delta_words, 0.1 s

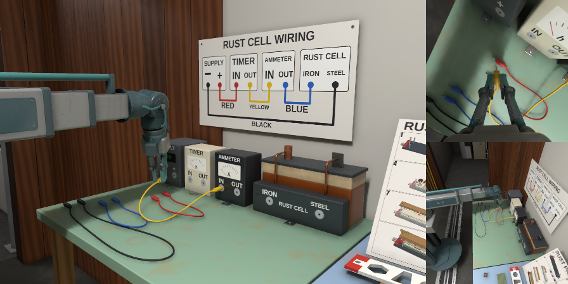R -160 269 1002, 3 96 28, 99 0 -14, 11. Camera 1141, 0 16 99, 100 0 0

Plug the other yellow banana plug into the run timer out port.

R right 31 down 4 near 5 cw 13 close 11
